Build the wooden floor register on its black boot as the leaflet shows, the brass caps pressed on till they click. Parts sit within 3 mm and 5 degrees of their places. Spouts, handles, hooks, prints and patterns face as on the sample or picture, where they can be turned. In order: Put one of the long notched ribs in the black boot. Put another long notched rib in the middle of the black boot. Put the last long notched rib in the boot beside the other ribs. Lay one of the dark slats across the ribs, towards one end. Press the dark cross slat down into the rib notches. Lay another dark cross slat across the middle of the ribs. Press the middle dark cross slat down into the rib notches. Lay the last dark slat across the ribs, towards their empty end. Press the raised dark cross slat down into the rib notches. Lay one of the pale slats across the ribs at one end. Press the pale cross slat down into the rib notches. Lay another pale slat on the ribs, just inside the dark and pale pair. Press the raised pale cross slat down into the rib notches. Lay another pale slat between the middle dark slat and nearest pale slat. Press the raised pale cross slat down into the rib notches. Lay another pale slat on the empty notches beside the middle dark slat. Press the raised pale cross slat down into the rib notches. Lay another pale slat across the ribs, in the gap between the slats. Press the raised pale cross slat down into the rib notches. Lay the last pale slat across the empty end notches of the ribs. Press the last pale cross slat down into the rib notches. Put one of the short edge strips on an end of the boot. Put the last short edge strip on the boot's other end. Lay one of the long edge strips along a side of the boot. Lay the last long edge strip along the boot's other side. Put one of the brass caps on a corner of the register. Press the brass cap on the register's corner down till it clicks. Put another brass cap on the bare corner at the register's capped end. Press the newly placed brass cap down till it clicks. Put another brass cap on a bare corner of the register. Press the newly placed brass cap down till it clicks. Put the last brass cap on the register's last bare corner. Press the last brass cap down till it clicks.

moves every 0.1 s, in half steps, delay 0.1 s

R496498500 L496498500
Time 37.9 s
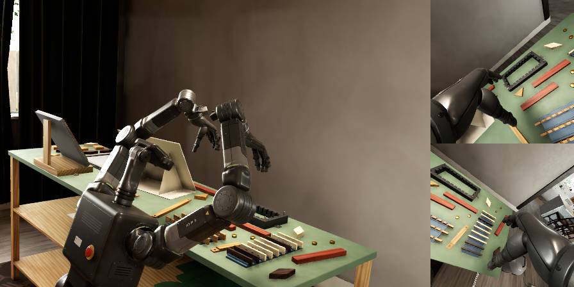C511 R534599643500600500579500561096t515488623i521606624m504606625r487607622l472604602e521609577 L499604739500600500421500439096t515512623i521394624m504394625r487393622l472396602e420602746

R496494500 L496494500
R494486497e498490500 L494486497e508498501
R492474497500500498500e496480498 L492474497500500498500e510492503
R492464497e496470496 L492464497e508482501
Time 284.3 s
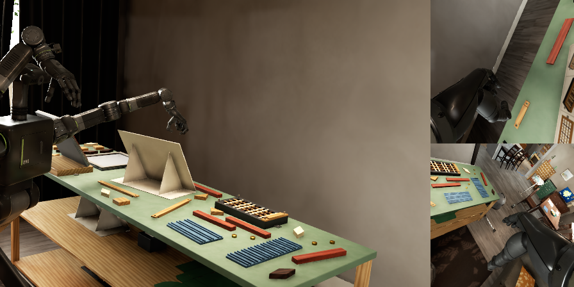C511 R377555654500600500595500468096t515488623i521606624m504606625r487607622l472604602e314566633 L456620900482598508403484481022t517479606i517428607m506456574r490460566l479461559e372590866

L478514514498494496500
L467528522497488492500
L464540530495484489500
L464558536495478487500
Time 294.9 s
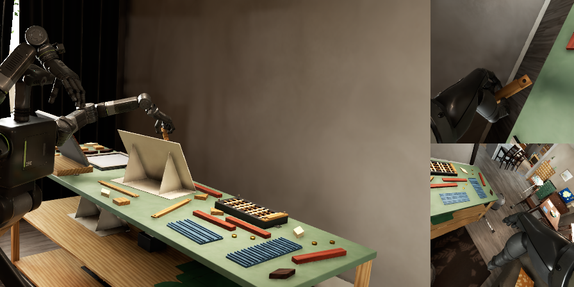C511 R386555645500600500595500468096t515488623i521606624m504606625r487607622l472604602e322567623 L444623905503596528403509477010t518471607i518437608m506455562r490457556l478458550e345597873

B548473500
B553470501
B556467501
B560465501
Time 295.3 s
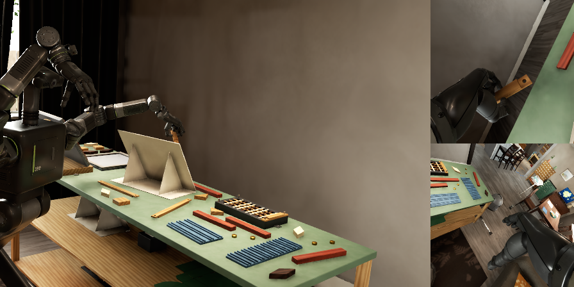C511 R402554628500600500595500469096t515488623i521606624m504606625r487607622l472604602e339567605 L460623888502596528403509477010t518471607i518437608m506455562r490457556l478458550e361597856

B563464501
B564464501
B566462501
B565463501
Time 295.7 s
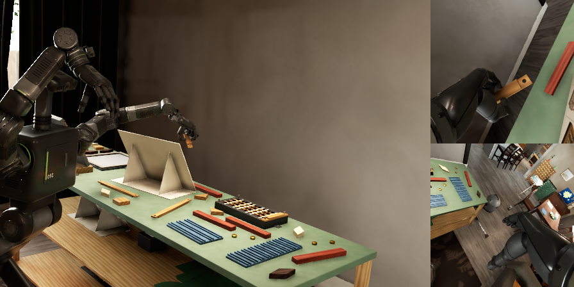C511 R422554605500600500595500469096t515488623i521606624m504606625r487607622l472604602e359567583 L480623866502596528403509477010t518471607i518437608m506455562r490457556l478458550e381597833

B563464501
B561465501
B559466501
B554469501
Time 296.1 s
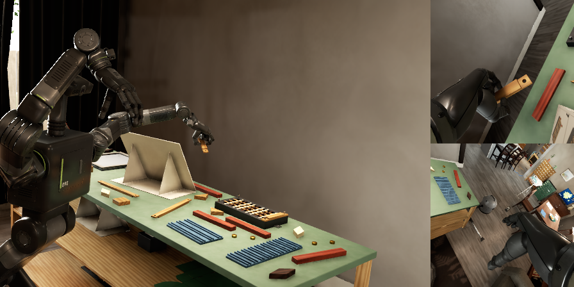C511 R442555583500600500595500469096t515488623i521606624m504606625r487607622l472604602e379566561 L499623844502596528403509476010t518471607i518437608m506455562r490457556l478458550e400597812

B550472501
B543475501
B537479501
B530483500
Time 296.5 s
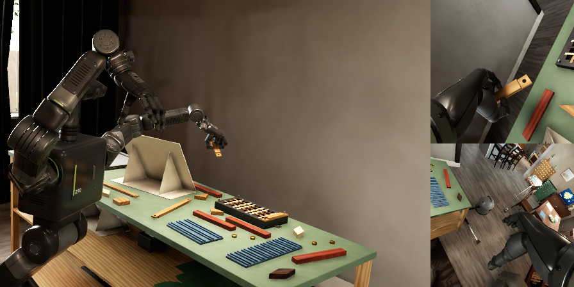C511 R456555569500600500595500469096t515488623i521606624m504606625r487607622l472604602e391566549 L512623830502596528403509476010t518471607i518437608m506455562r490457556l478458550e411597799

B523487500
Lt501493496i501509496 B515491500
B507496500
hold
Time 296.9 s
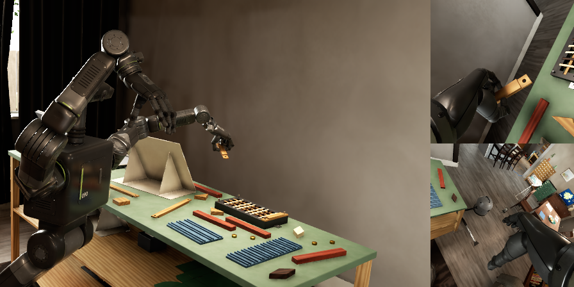C511 R463555561500600500595500469096t515488623i521606624m504606625r487607622l472604602e399566539 L518623822502596528403509476010t518471607i518436608m506455562r490457556l478458550e419597790

hold
hold
hold
hold
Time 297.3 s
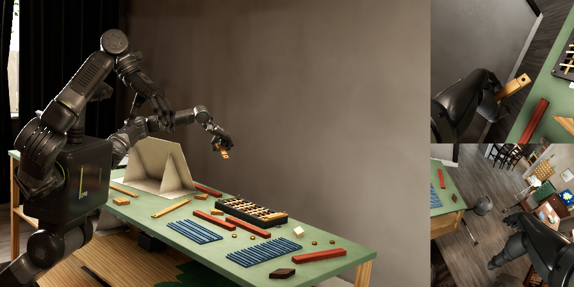C511 R462554563500600500595500469096t515488623i521606624m504606625r487607622l472604602e399566540 L518623823502596528403509476010t519471607i518436608m506455562r490457556l478458550e419597790

hold
hold
hold
L509496489502504502500
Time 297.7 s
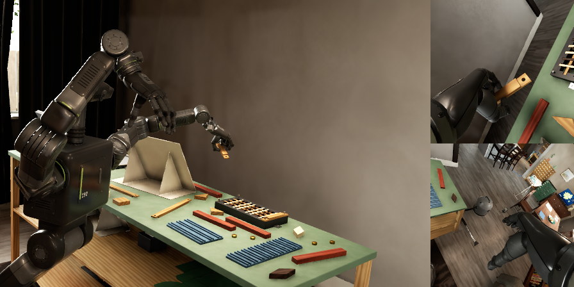C511 R462555562500600500595500469096t515488623i521606624m504606625r487607622l472604602e399567539 L518623823502596528403509476010t519471607i518436608m506455562r490457556l478458550e419597790

L523494474501510506500
L539492458503516508500
L550492449503522510500
L557494440503528512500
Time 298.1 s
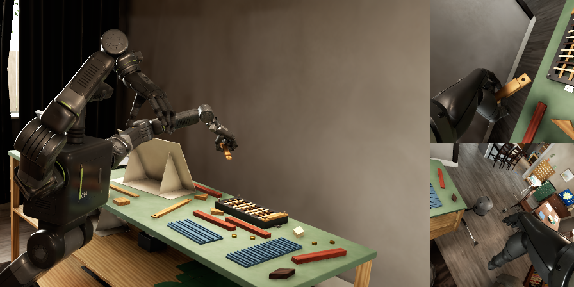C511 R462555562500600500595500469096t515488623i521606624m504606625r487607622l472604602e399567539 L523622818501596529401505484010t519471607i518436608m506455562r490457556l478458550e425600789

L562500437500532514500
L558508436498532514500
L549516437498534514500
L539522444497536512500
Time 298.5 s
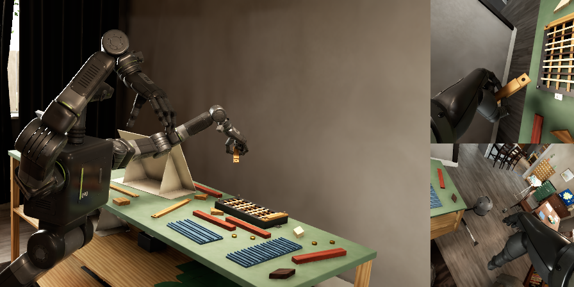C511 R463555562500600500595500469096t515488623i521606624m504606625r487607622l472604602e399567539 L536624804498596528401495510010t519471607i518436608m506455562r490457556l478458550e449614780

L528528451495536509500
L517536458491536507500
L508544463489536505500
L498552468487534505500
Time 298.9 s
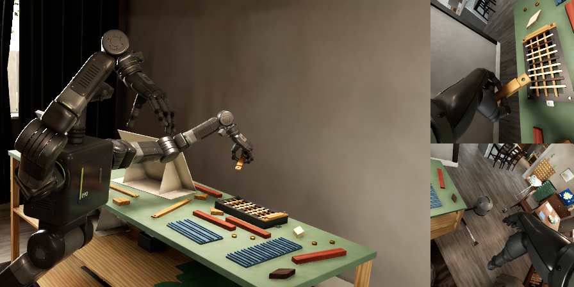C511 R462555562500600500595500469096t515488623i521606624m504606625r487607622l472604602e399566539 L541632795499597524407490535010t519471607i518436608m506455562r490457556l478458550e454617777

L489558473485534504500
L480564478485534504500
L474568483483532504500e474512515
L467576488481532504500
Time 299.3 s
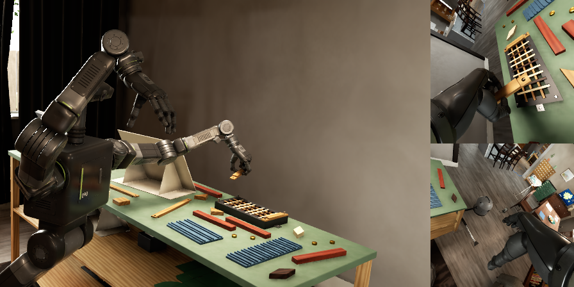C511 R462555562500600500595500469096t515488623i521606624m504606625r487607622l472604602e399566539 L539644790500599516417491555010t519471607i518436608m506455562r490457556l478458550e452620778

L462580494482530502500
L464574496484526500500t499493497
L466564498488520501500
L476546499492512501500
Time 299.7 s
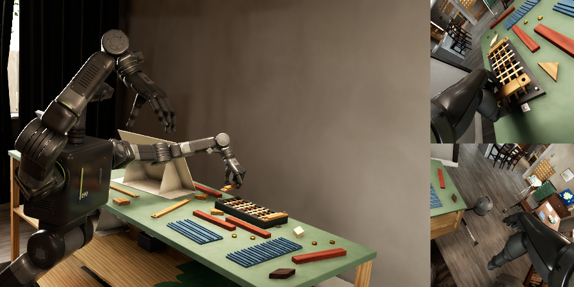C511 R462555562500600500595500469096t515488623i521606624m504606625r487607622l472604602e399567539 L531661788501600503430499572010t518471607i518436608m506455562r490457556l478458550e445623781

L486528498494506501500
L492514497
L496506498
L496502500
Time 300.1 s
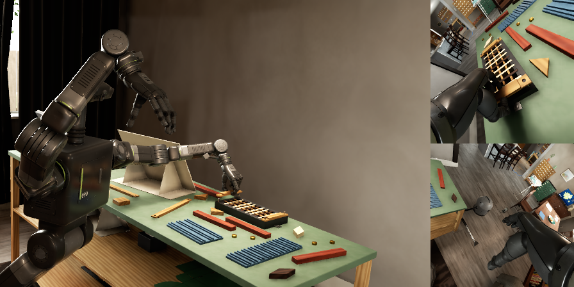C511 R462555562500600500595500469096t515488623i521606624m504606625r487607622l472604602e399567539 L529666788500600500432500574010t518471607i518436608m506455562r490457556l478458550e444624782

L498498498500502500500
L498498498
hold
hold
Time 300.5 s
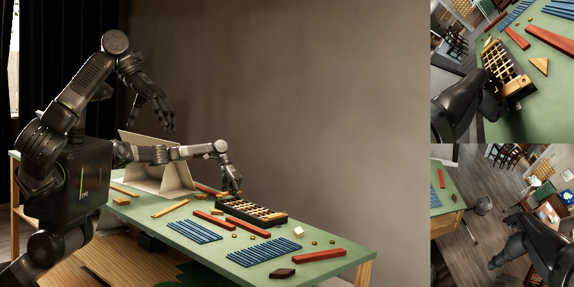C511 R462555562500600500595500469096t515488623i521606624m504606625r487607622l472604602e399567539 L529666788500600500433500574010t518471607i518436608m506455562r490457556l478458550e444625781

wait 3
L498496498
hold
hold
L498496500
L498496498502500498500
L498496498504500496500
hold
L498496500502500496500
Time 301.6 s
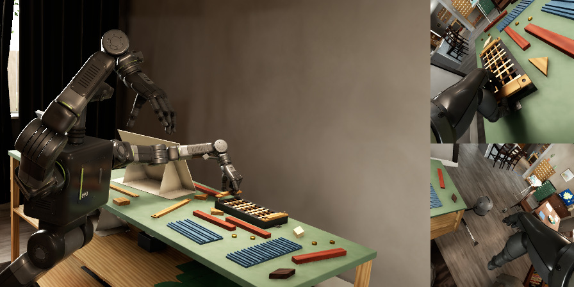C511 R462555562500600500595500469096t515488623i521606624m504606625r487607622l472604602e399567539 L529666788502600502433500574010t518471607i518436608m506455562r490457556l478458550e443624782

L498496498502500496500
L498496498502500496500
L498498498502500496500
L500500498502500498500
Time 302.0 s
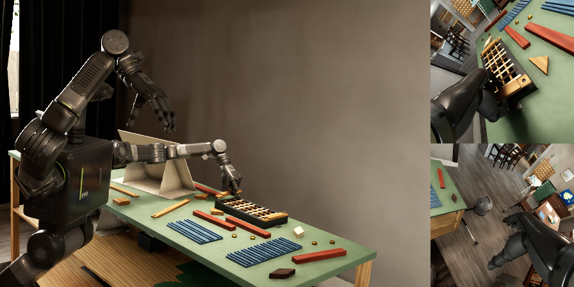C511 R462555562500600500595500469096t515488623i521606624m504606625r487607622l472604602e399567539 L529666789503600503433500574010t518471607i518436608m506455562r490457556l478458550e441623783

L498502498
L498504500
L498504500
L500504498
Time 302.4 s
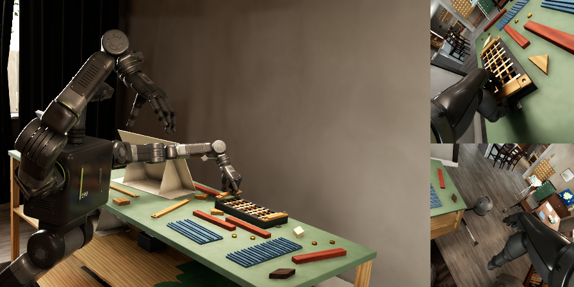C511 R462555562500600500595500469096t515488623i521606624m504606625r487607622l472604602e399567539 L529667789504600504433500574010t518471607i518436608m506455562r490457556l478458550e441623784

L498504498
L498502498
hold
hold
